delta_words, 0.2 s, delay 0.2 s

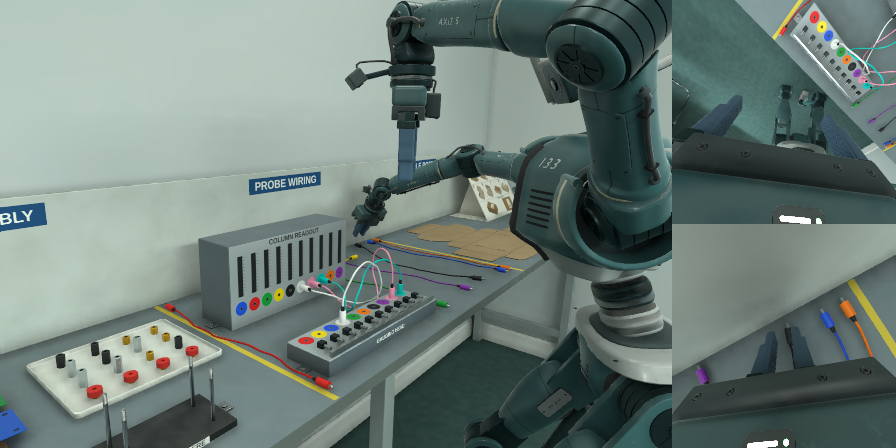R 88 391 1603, -32 82 47, 83 1 55, 21. L 112 72 722, 0 100 0, 20 0 98, 110. Base. Camera 450, 0 22 98, 100 -1 0

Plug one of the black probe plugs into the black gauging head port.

R right 4 down 29 away 2 cw 1 B500500500
